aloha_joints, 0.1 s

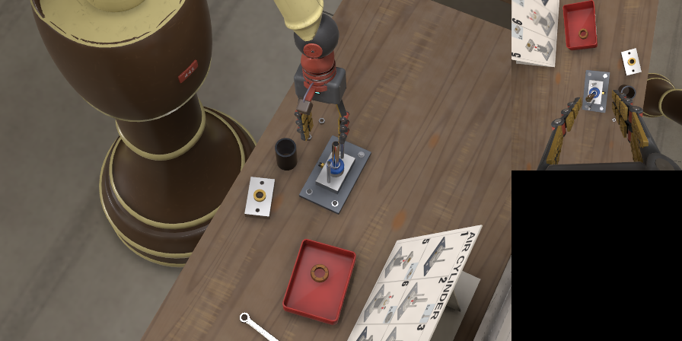R joints -8 24 22 108 -24 20 -80, 570 43 198, 15 -11 -98, -93 -36 -10, 64. Torso joints 411. Camera 1104 -602 1767, -34 28 -90, 75 66 -8
[-0.147, 0.410, 0.380, 1.894, -0.416, 0.342, -1.400, 0.49, 0.411]

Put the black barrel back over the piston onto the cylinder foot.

[-0.189, 0.270, 0.565, 1.887, -0.864, 0.301, -1.020, 0.49, 0.411]
